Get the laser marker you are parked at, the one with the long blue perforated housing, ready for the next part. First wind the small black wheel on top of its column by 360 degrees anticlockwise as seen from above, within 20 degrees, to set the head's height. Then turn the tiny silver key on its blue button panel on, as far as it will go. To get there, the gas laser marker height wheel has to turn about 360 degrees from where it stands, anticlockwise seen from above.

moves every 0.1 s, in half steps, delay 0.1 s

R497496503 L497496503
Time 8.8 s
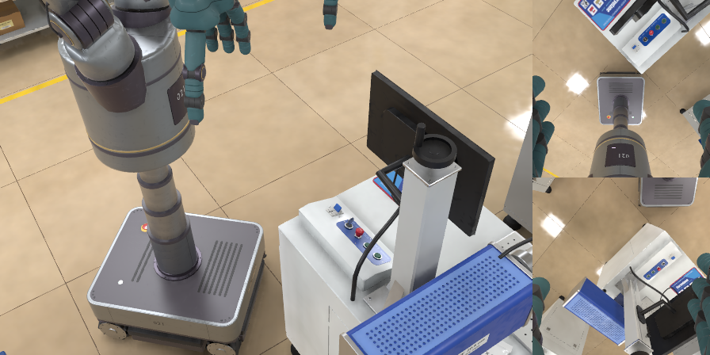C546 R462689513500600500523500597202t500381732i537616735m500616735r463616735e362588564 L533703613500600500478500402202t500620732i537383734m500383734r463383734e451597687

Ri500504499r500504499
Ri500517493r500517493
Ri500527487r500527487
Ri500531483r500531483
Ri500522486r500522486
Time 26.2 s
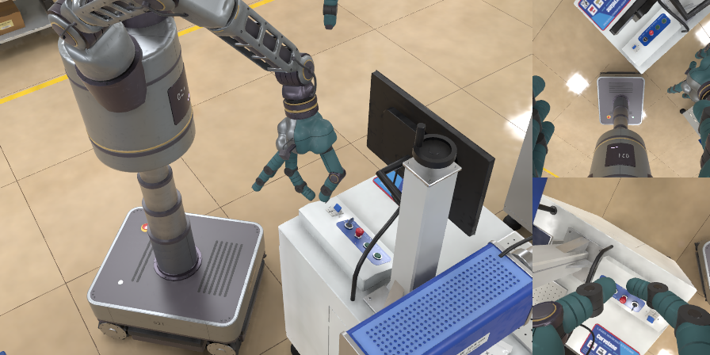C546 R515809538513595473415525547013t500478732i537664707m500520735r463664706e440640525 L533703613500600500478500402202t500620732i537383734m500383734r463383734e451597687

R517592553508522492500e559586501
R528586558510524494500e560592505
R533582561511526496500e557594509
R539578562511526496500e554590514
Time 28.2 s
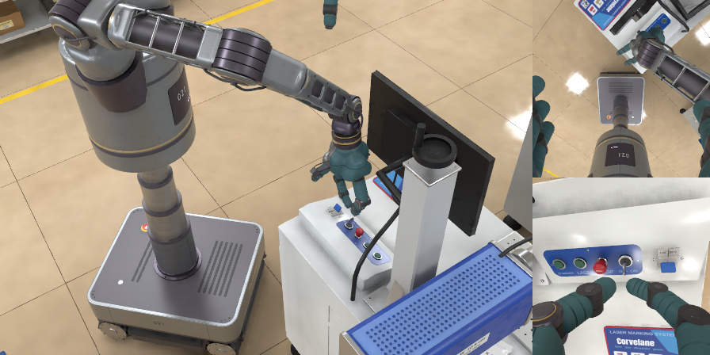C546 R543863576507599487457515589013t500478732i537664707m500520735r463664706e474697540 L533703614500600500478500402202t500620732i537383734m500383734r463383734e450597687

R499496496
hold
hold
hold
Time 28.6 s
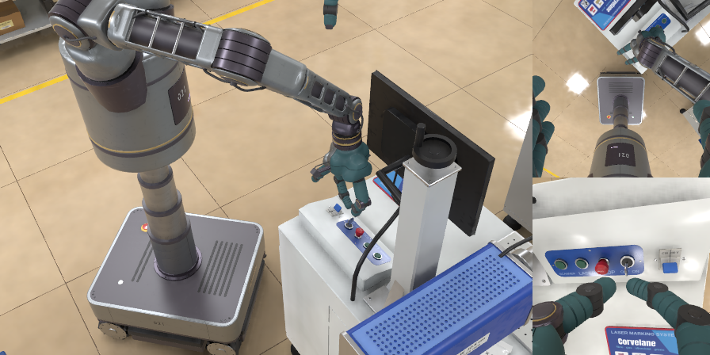C546 R543863575507599487457515589013t500478732i537664707m500520735r463664706e473697540 L533703614500600500478500402202t500620732i537383734m500383734r463383734e450597687

R500504502
R497512503500500502500
R497524503
R497530503500500502500
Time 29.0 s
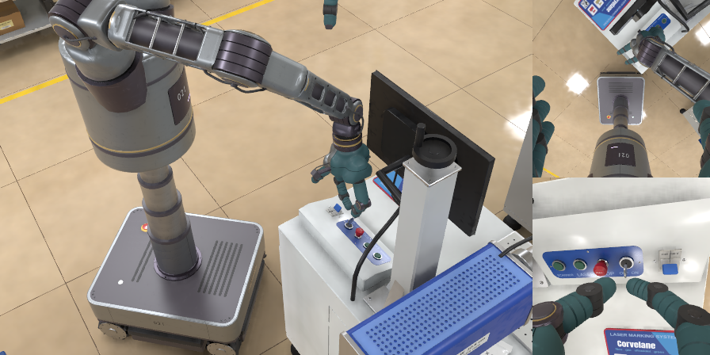C546 R543865575506599487457515589013t500478732i537664707m500520735r463664706e474698540 L533703614500600500478500402202t500620732i537383734m500383734r463383734e450597687

R498534502498500502500
R498532502498500502500
R500528502
R500524502e503536507
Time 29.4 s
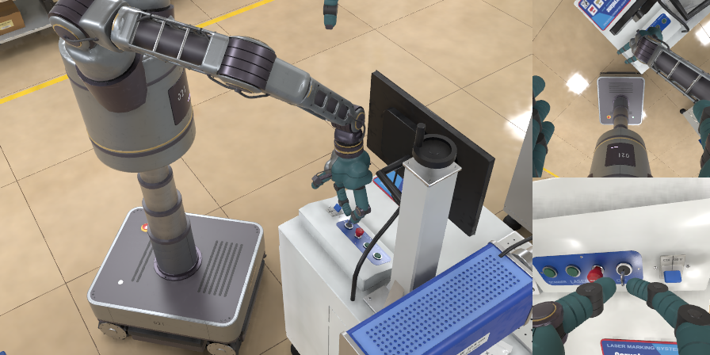C546 R543871575505599486457515589013t500478732i537664707m500520735r463664706e475704543 L533703614500600500478500402202t500620732i537383734m500383734r463383734e450597687

R499516504
R497512503
hold
hold
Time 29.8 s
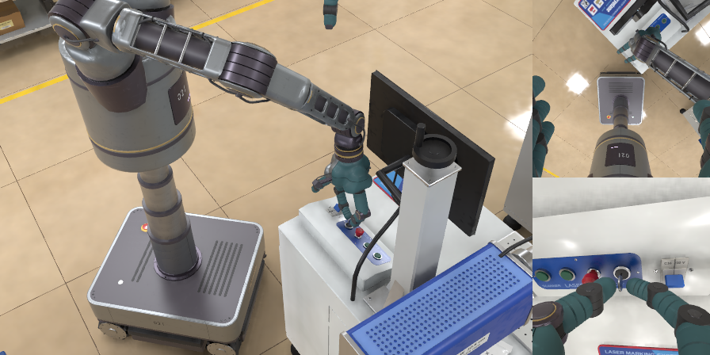C546 R543876576504599486457515589013t500478732i537664707m500520735r463664706e476709544 L533703614500600500478500402202t500620732i537383734m500383734r463383734e450597687

hold
Rt500502500m500497500
Rt500505500m500495500
Rm500495500
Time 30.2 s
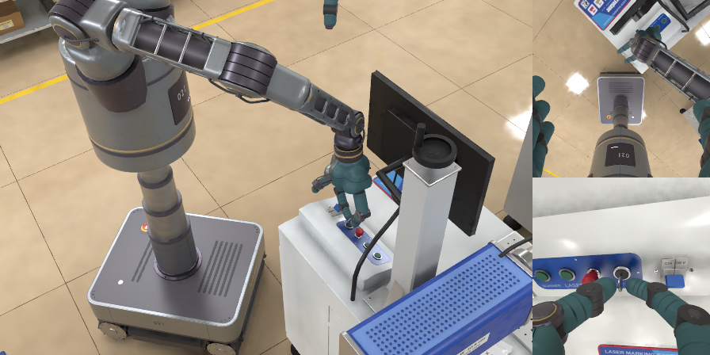C546 R543876576505599486457515589011t500479732i537664707m500518735r463664706e476709544 L533703614500600500478500402202t500620732i537383734m500383734r463383734e450597687

Rt500505500m500495500
Rt500505500m500495500
Rt500499500m500495500
R498498502500504500500t500505498i500498502m500493497r500498502
